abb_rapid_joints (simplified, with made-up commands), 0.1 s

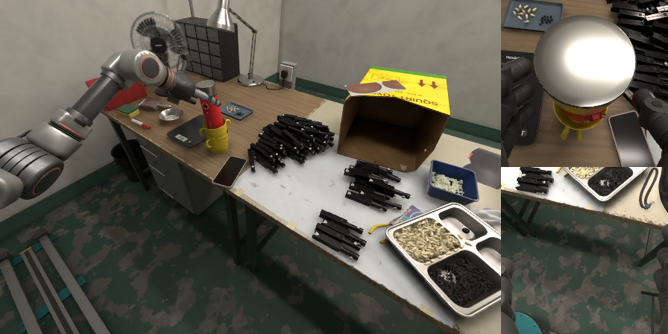R joints 35 114 -33 132 -82 34 -77, 448 -372 310, 69 25 -68, 34 -94 0, 126, tips 0 -75 145, 23 74 147, 0 74 147, -23 74 147. L joints 57 41 -18 62 -132 65 -95, 816 479 232, 76 -2 -65, 0 -100 3, 89, tips 0 54 145, 23 -53 147, 0 -53 147, -23 -53 147. Torso joints 623. Camera 356 -86 575, 57 46 -68, 62 -79 -2
T_ROB_R: MoveAbsJ [35.0,113.9,-33.0,132.2,-82.1,34.0,-76.8], v10, fine, tool0;
T_ROB_R: g_MoveTo 126.1;
T_ROB_R: Set_thumb [0.0,-75.3,145.1];
T_ROB_R: Set_index [23.0,73.7,146.7];
T_ROB_R: Set_middle [0.0,73.7,146.7];
T_ROB_R: Set_ring [-23.0,73.7,146.7];
T_ROB_L: MoveAbsJ [56.5,40.7,-18.4,62.3,-132.5,65.0,-94.9], v10, fine, tool0;
T_ROB_L: g_MoveTo 89.4;
T_ROB_L: Set_thumb [0.0,53.8,145.2];
T_ROB_L: Set_index [23.0,-53.0,146.8];
T_ROB_L: Set_middle [0.0,-53.3,146.8];
T_ROB_L: Set_ring [-23.0,-53.2,147.0];
Set_torso [622.7];

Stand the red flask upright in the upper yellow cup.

T_ROB_R: Set_index [23.0,73.6,146.8];
T_ROB_R: Set_middle [0.0,73.6,146.8];
T_ROB_R: Set_ring [-23.0,73.6,146.8];
T_ROB_L: MoveAbsJ [54.1,44.3,-17.9,69.9,-130.8,68.4,-91.3], v400, fine, tool0;
T_ROB_L: g_MoveTo 110.4;
T_ROB_L: Set_thumb [0.0,65.0,145.1];
T_ROB_L: Set_index [23.0,-62.9,146.6];
T_ROB_L: Set_middle [0.0,-63.2,146.7];
T_ROB_L: Set_ring [-23.0,-63.2,146.8];
